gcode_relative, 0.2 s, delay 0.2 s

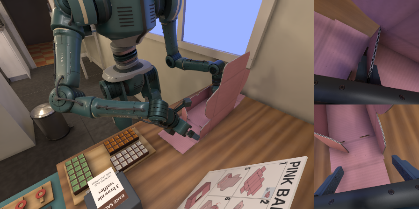R 442 -41 60, 8 63 -78, 100 -4 7, 110. L 433 292 18, 35 10 -93, 27 -96 0, 3. Base. Camera 694 -396 514, -62 51 -60, 65 76 -3

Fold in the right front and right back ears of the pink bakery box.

T1 G91 G1 X-24.8 Y19.3 Z-3.7 A-0.4 B0.0 C0.1 S110.0
T2 G91 G1 X0.0 Y0.0 Z0.0 A0.0 B0.0 C0.0 S4.5
